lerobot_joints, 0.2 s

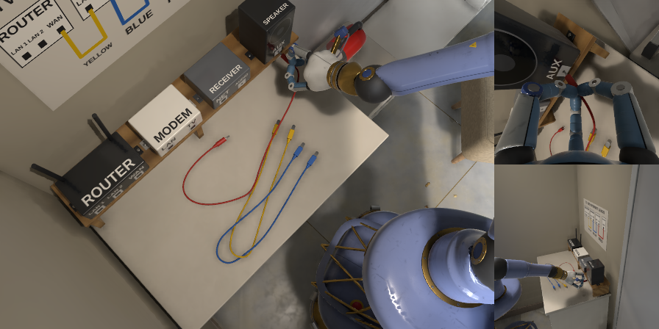R joints 79 57 62 121 -148 31 -77, 586 -240 103, 77 -18 -62, -60 14 -79, 1, tips 0 -7 130, 9 4 132, -9 4 132. Torso joints 478. Camera 408 256 996, 15 -24 -96, -86 -51 -1
{"j1.pos": 79.4, "j2.pos": 56.5, "j3.pos": 61.9, "j4.pos": 121.4, "j5.pos": -148.1, "j6.pos": 30.8, "j7.pos": -76.9, "grip.pos": 1, "thumb_x.pos": 0.0, "thumb_y.pos": -6.5, "thumb_z.pos": 129.7, "index_x.pos": 8.8, "index_y.pos": 4.0, "index_z.pos": 132.1, "middle_x.pos": -9.1, "middle_y.pos": 3.6, "middle_z.pos": 132.1, "t1.pos": 478.2}

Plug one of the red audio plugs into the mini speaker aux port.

{"j1.pos": 78.8, "j2.pos": 56.6, "j3.pos": 61.6, "j4.pos": 120.5, "j5.pos": -147.9, "j6.pos": 30.5, "j7.pos": -77.1, "grip.pos": 0, "thumb_x.pos": 0.0, "thumb_y.pos": -2.6, "thumb_z.pos": 127.5, "index_x.pos": -2.2, "index_y.pos": -1.0, "index_z.pos": 123.8, "middle_x.pos": 1.8, "middle_y.pos": -1.3, "middle_z.pos": 123.8, "t1.pos": 478.2}
